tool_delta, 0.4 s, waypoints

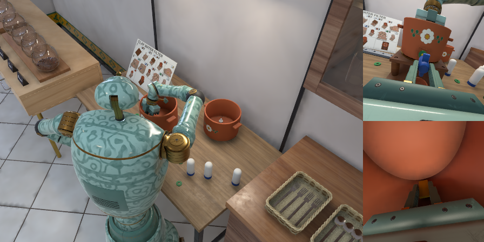R -212 1259 1226, -27 94 -22, 63 0 -78, 25. L -309 1283 1144, 78 0 63, 63 -1 -78, 27. Base. Camera 1429, -1 72 70, 100 1 0

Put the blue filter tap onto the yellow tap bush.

R500500500500500500490 L499499511500500499494 B500500500
